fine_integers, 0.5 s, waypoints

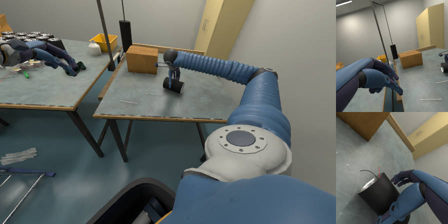R 565 -698 65, -13 -5 -99, 38 -93 0, 116, tips 15 -24 139, 23 108 142, 6 108 142, -10 109 137. L 685 -157 261, -2 -64 -77, -81 46 -36, 22, tips 15 -23 144, 24 -60 142, 6 -60 142, -9 -32 71. Camera 121 -69 505, 41 -58 -70, -74 -66 12
56515,-69802,6489,30517,5976,-2189,11620,1536,-2432,13943,2284,10765,14189,635,10809,14197,-1025,10879,13717,68497,-15680,26148,12176,-23892,8427,2180,1455,-2319,14445,2352,-6005,14246,615,-5993,14202,-871,-3161,7065

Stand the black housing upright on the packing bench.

56499,-69762,4587,30521,5977,-2160,11620,1546,-2473,13928,2280,10777,14166,638,10788,14199,-1030,10909,13721,68500,-15688,26150,12172,-23890,8435,2210,1520,-2258,14456,2350,-6015,14251,646,-5979,14249,-794,-3167,7080
